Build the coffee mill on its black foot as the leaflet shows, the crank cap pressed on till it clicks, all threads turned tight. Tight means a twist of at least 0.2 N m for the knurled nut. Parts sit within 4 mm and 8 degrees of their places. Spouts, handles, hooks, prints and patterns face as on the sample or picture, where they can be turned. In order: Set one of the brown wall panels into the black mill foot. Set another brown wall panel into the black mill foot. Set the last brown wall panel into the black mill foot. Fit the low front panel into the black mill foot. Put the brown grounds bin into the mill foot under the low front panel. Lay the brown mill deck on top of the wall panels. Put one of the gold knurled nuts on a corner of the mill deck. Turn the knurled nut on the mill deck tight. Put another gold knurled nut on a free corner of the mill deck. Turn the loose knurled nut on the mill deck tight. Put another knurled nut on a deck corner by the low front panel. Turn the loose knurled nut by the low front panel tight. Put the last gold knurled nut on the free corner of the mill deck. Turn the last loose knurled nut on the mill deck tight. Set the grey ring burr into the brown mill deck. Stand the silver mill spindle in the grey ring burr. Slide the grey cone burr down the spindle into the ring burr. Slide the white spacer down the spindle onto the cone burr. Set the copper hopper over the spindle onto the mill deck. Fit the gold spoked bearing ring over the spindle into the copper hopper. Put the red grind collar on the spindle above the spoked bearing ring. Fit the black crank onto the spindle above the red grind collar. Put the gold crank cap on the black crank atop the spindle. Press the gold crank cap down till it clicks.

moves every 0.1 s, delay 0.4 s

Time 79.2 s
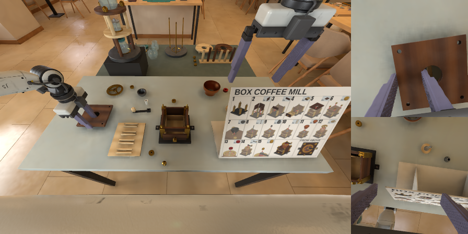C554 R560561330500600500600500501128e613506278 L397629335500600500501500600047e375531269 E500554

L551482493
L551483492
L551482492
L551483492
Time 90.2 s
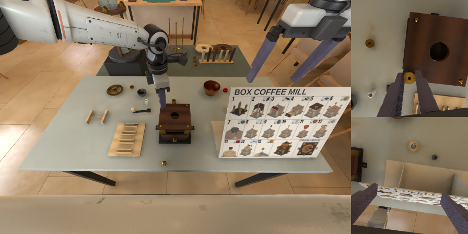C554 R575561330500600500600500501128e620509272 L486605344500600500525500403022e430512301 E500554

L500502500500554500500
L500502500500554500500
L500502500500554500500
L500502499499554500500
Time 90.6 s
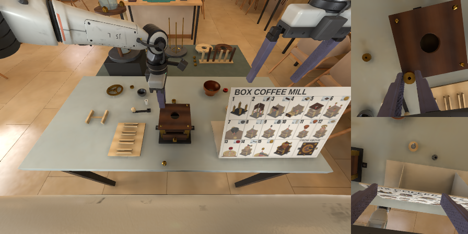C554 R575561330500600500600500501128e620509272 L486605344500600500472500404022e428514302 E500554

L500502499499554500500
L499502499500554500500
L499502499500554500500
L499502499499553500500e499503500
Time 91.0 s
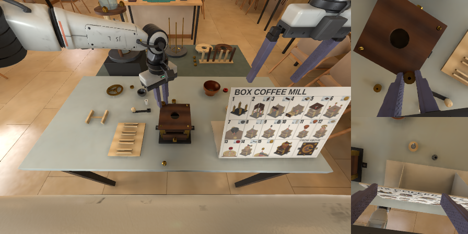C554 R575561330500600500600500501128e620509272 L486605344500600500411500455022e427518302 E500554

L499501499499553500500
L499501499500554500500
L498501499500554500500
L498501499500553500500
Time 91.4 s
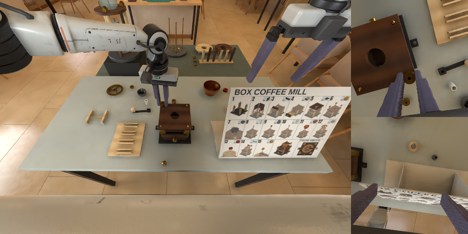C554 R575561330500600500600500501128e619509272 L486605344500600500406500534022e426520303 E500554

L498501499500553501500
L498501500500553501500
L498501500500553501500
L498501500500553501500
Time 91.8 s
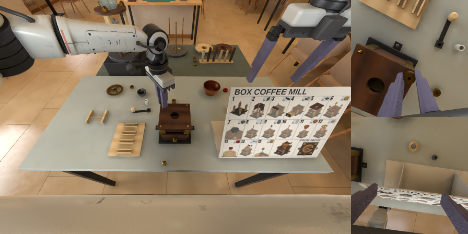C554 R575561330500600500600500501128e619509272 L486605344500600500461500592022e425523303 E500554

L498501500500554501500e499503500
L498501500500554500500
L498501501500553500500
L498501501500553501500
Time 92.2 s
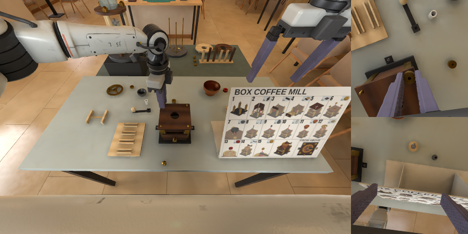C554 R575561330500600500600500501128e619509272 L486605344500600500541500591022e424525303 E500554

L498501501500553500500e500499500
L499501501500553500500
L499501501501553500511
L499501501501553500500
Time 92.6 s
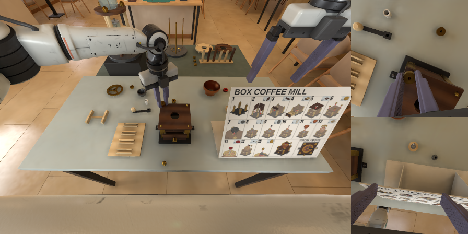C554 R575561330500600500600500501128e619509272 L486605344500600500595500532022e424527303 E500554

L499501501501545500500
L499501501500507500500
L500502501500467501500
L501501500500449501500
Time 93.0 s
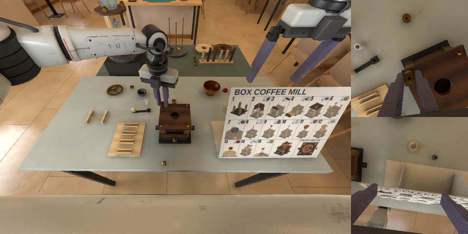C554 R575562330500600500600500501128e620509272 L486606344500600500588500453022e423527303 E500554

L500499500501446500500
L500499500501445500500
L500500500500445500500e503493500
L500500500500446500500
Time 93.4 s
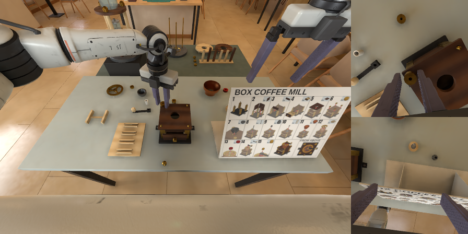C554 R575562330500600500600500501128e619509272 L486606344500600500598500480033e424528303 E500554

L500500500500446500500
L500500499500446499500
L500500500500446500500
L500500500500445500500
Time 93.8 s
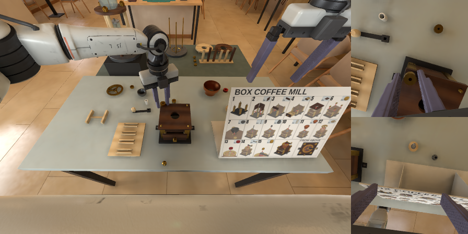C554 R575561330500600500600500501128e619509272 L485606344499600500581501559033e424525303 E500554

L501500500500445500500
L500500500500446500500
L500500500500446500500e501493499
L500500500500446500500
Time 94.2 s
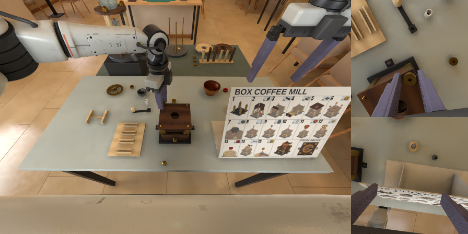C554 R575561330500600500600500501128e619509272 L486606344499600500510500600033e425524303 E500554

L500500500500446500500
L500500500500446500500
L500500500500446500500
L500500500500445500500
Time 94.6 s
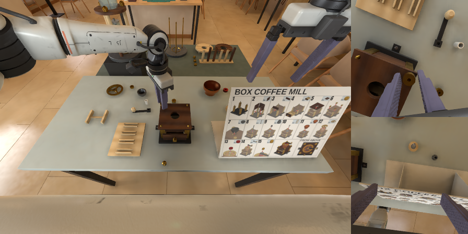C554 R575561330500600500600500501128e619509272 L486606344500600499433500574033e425522303 E500554

L500500500500445501500
L501500500500446501500e504491499
L500500500500446500500
L500499500500446500500
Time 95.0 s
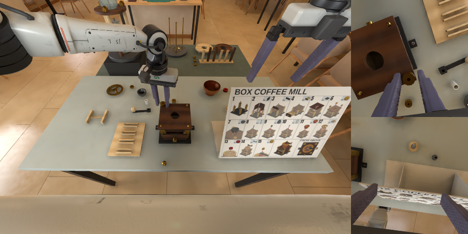C554 R575561330500600500600500501128e619509272 L486606344500600499400500500033e426520303 E500554

L500500500500446500500
L500500500500446500500
L500500500500445500467
L500500500500445501500
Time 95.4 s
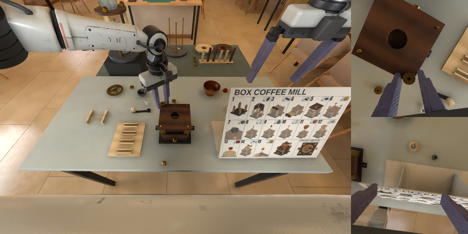C554 R575562330500600500600500501128e620509272 L486606344501600499433500426033e427517302 E500554

L500500500500450500500e508490499
L500500500500469500500
hold
hold
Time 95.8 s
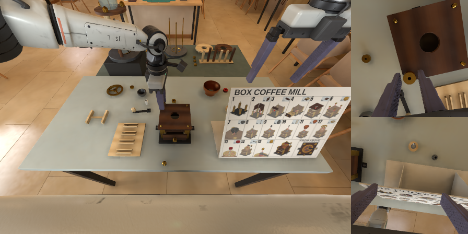C554 R575562330500600500600500501128e620509272 L486606344500600500511500401026e428514302 E500554

L500500500500500500500
hold
hold
L500500500500523500500
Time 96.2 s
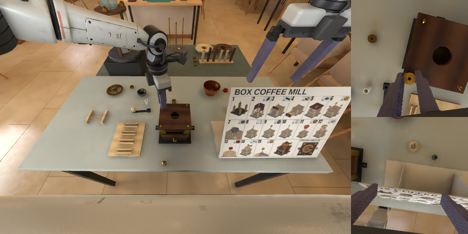C554 R575561330500600500600500501128e619509272 L486606344500600500537500407022e429512301 E500554

L500500500500547500500
L500500500500554500500
L500500500500554500500
L500500500500554500500
L500500500500554500500
L500500499500554500500
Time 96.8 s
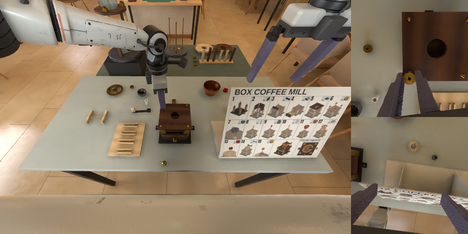C554 R575561330500600500600500501128e620509271 L486606344500600500493500400022e428515302 E500554

L500500499500555500500
L499500499500555500500
L499500499500554500500
L499500499500554500500e500503501
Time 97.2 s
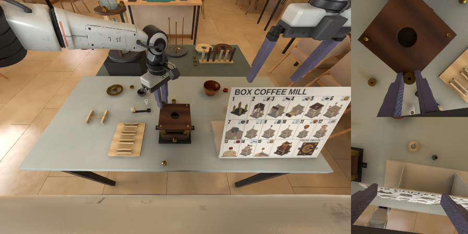C554 R575561330500600500600500501128e620509271 L486606344500600500421500438022e427518302 E500554

L499500499500554500500
L499500499500554500500
L498500499500555500500
L498499499500555500500
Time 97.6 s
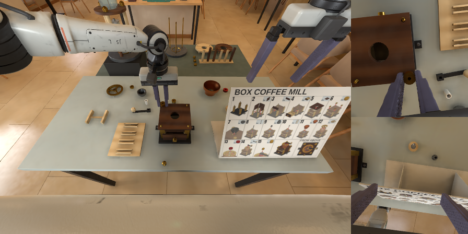C554 R575561330500600500600500501128e619509271 L486606344500600500401500517022e426521303 E500554

L498499499500554500500
L498499500500554501500
L498499500500554501500
L498499500500554500500e499501500
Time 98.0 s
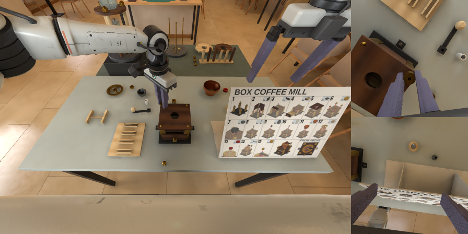C554 R575562330500600500600500501128e619509271 L486606344500600500447500585022e425523303 E500554

L498499500500555500500
L498499500500555501500
L498499501500554500500
L498499501500554500500
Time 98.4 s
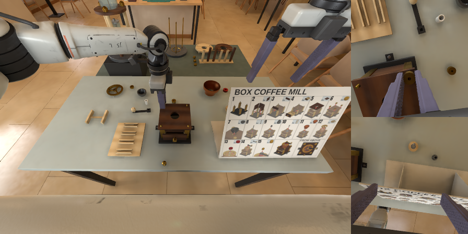C554 R575561330500600500600500501128e619509272 L486606344500600500527500596022e424525303 E500554

L498499501501554500500
L499499501501554500500
L499499501500554500511e500500500
L499499501500554500500
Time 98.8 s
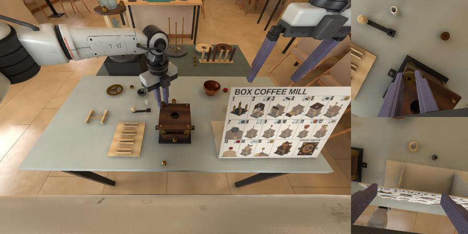C554 R575561330500600500600500501128e619509272 L486606344500600500590500544022e424527303 E500554

L499499501501547500500
L499499501501508500500
L500501500500467500500
L501501500500449500500
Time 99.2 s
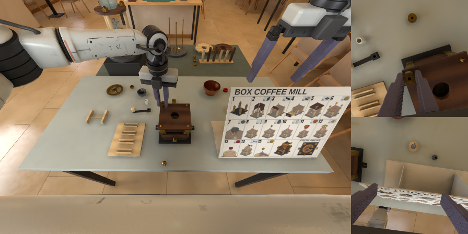C554 R575561330500600500600500501128e619509272 L486606344500600500593500463022e424528303 E500554

L501501500500446500500e502495500
L500500500500446500500
L500499500500446500500
L500500499500445500500
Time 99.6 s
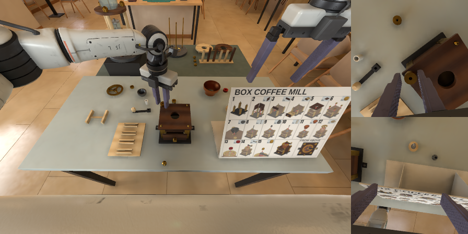C554 R575561330500600500600500501128e620509272 L486606344500600500595500470033e423528303 E500554

L500500500500445500500
L500500500500446500500
L500500500500446500500e503493500
L500500500500446500500
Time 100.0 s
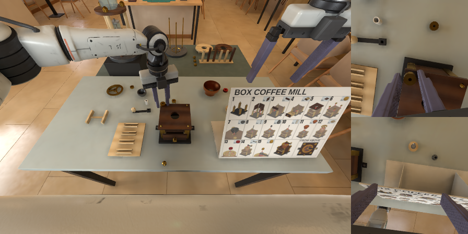C554 R575562330500600500600500501128e620509272 L486606344500600500586500550033e424526303 E500554

L500500500500446500500
L500500499500445500500
L500500500500445500500
L500500500500446500500
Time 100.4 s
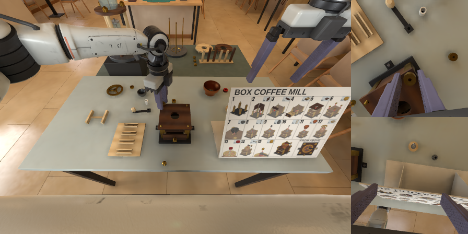C554 R575562330500600500600500501128e620509272 L486606344499600500521500598033e425524303 E500554

L500500500500446500500
L500500500500446500500
L500500500500446500500e502492499
L501500500500446500500
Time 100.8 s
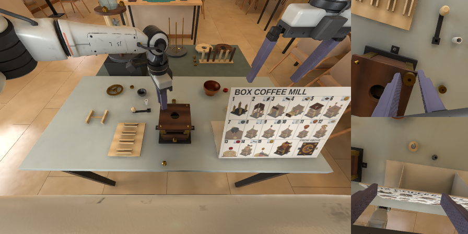C554 R575561330500600500600500501128e620509272 L486606344500600499441500581033e425523303 E500554

L500500500500446501500
L500500500500445501500
L500500500500445500500
L500499500500446500500
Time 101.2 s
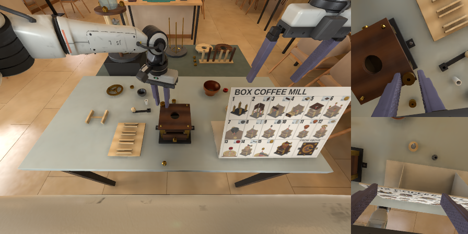C554 R575561330500600500600500501128e620509272 L486606344500600499401500510033e426520303 E500554

L500500500500446500500
L500500500500446500500
L500500500500446501467
L500500500500446500500e505488498
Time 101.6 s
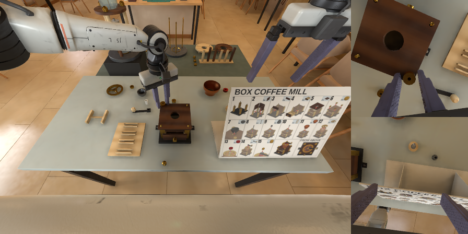C554 R575561330500600500600500501128e619509272 L486606344500600499426500433033e427518302 E500554

L500500500500449500500
L500499500500469500500
L500500500500490500500
L500500500500498500500
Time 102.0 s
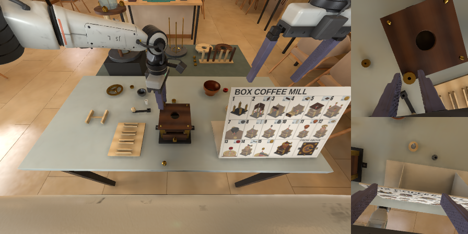C554 R575561330500600500600500501128e620508272 L486606344500600500500500400033e428514302 E500554

hold
hold
hold
L500500500500524500500
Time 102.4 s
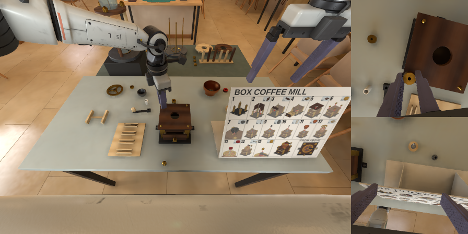C554 R575562330500600500600500501128e620509272 L486606344501600500537500407023e429513301 E500554

L500500500500547500500
L500500500500553500500
L500500500500554500500
L500500500500554500500
L500500500500554500500
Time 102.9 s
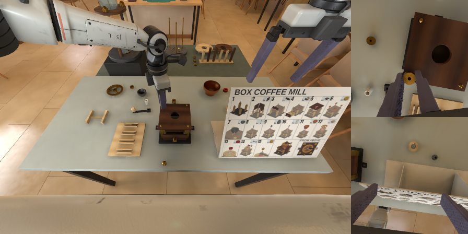C554 R575562330500600500600500501128e620509272 L486606344500600500513500401023e428514302 E500554

L500500500500555500500
L500500499500555500500
L499500499500554500500
L499500499500554500500
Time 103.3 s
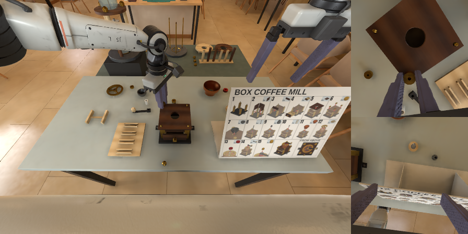C554 R575562330500600500600500501128e620509271 L486606344500600500436500423022e427518302 E500554

L499500499500554500500
L499500499500554500500
L499500499500555500500e499501500
L499500499500555500500
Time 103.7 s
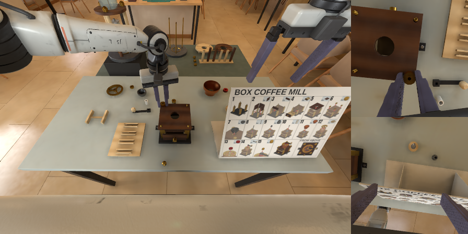C554 R575562330500600500600500501128e619509271 L486606344500600500400500496022e426521303 E500554

L498500499499554500500
L498500499499554500500
L498500500500554500500
L498500500500554500500
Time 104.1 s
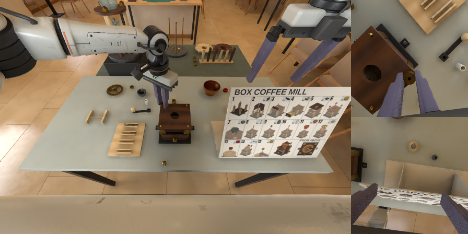C554 R575562330500600500600500501128e619509271 L486606344500600500431500572022e425523303 E500554

L498500500500555500500
L498500500500555500500
L498500500500554500500
L498500501500554500500e499501500
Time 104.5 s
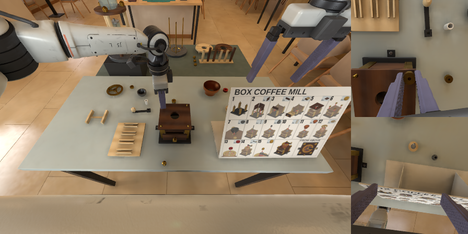C554 R575561330500600500600500501128e619509272 L486606344500600500506500600022e424525303 E500554

L498500501500554500500
L498499501500554500500
L499499501500554500500
L499499501501554500511
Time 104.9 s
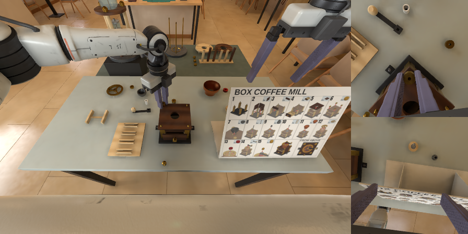C554 R575561330500600500600500501128e619509272 L486606344500600500579500562022e424527303 E500554

L499499501501554500500
L499499501500547500500
L499500501500508500500
L501501499500467500500e502494500
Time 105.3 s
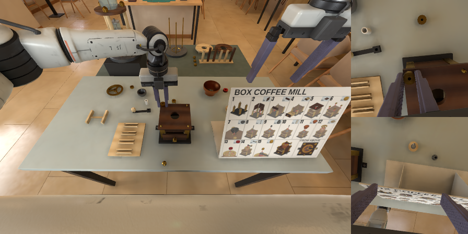C554 R575562330500600500600500501128e620509272 L486607344500600500599500483022e423528303 E500554

L501501499500449500500
L500500500500446501500
L500500500500446500500
L500500500500446500500
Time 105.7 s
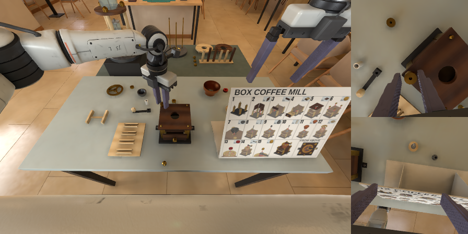C554 R575562330500600500600500501128e620509272 L486607344500600500587500451033e423528303 E500554

L499500500500445500500
L500500500500445500500
L500500500500446500500
L500500500500446500500
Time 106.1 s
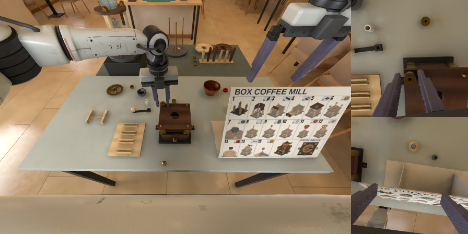C554 R575561330500600500600500501128e619509272 L486606344500600500595500531033e424526303 E500554

L500500500500446500500e502494500
L500500500500446500500
L500500500500445500500
L500501499500445500500
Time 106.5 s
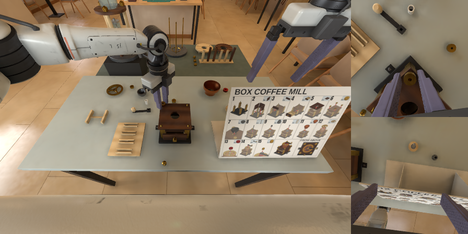C554 R575561330500600500600500501128e619509272 L486606344499600500540500591033e424526303 E500554

L500500500500446500500
L501499500500446500500
L501499500500446500500e502492499
L500500500500446500500
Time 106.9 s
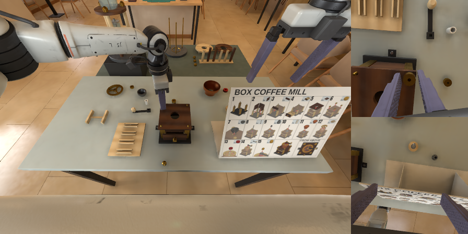C554 R575562330500600500600500501128e619509272 L485607344500600499459500591033e425524303 E500554

L500500500500446501500
L500500500500446501500
L500500500500445500500
L500500500500445500500
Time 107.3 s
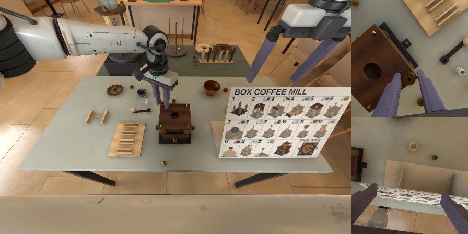C554 R575561330500600500600500501128e619509272 L486606344500600499405501531033e426521303 E500554

L499500500500446500500
L500500500500446500500
L500500500500446500500
L500500500500446501467e506490499
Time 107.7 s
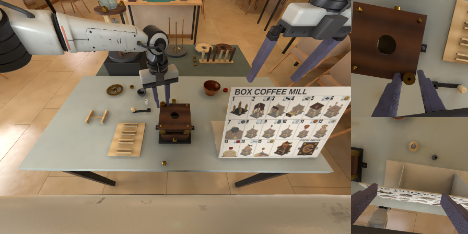C554 R575561330500600500600500501128e619509272 L486606344500600499414500450033e426519302 E500554

L500500500500446501500
L501500500500449500500
L500500500500468500500
hold
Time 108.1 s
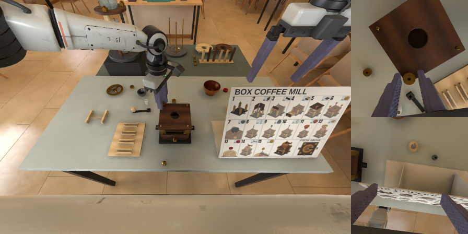C554 R575561330500600500600500501128e619508272 L486606344501600500479500402033e428516302 E500554

hold
hold
hold
hold
